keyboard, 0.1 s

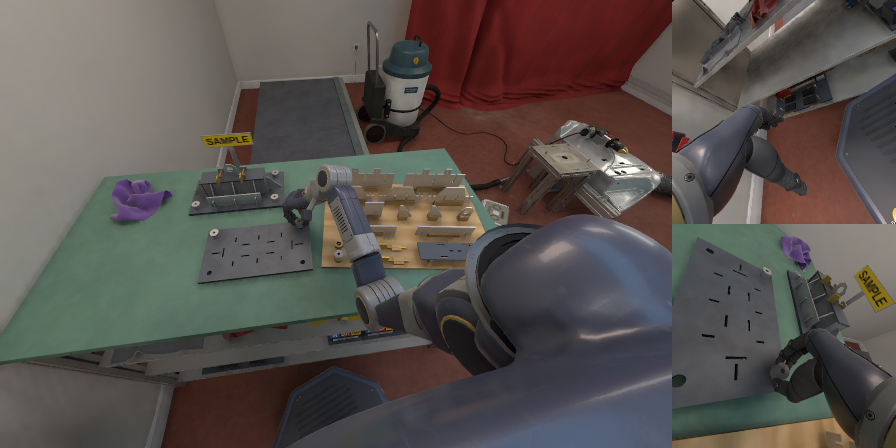R -116 605 475, 0 100 1, -92 -1 38, 17, tips 15 28 124, 23 61 125, 6 59 125, -10 43 56, -22 42 51. L -267 982 -149, 0 100 0, 47 0 -88, 96, tips 15 12 123, 21 -106 124, 4 -106 125, -13 -107 122, -28 -104 102. Base. Head -28 52. Camera 1505, 0 79 61, 100 0 0

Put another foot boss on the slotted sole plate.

R> f3 x15
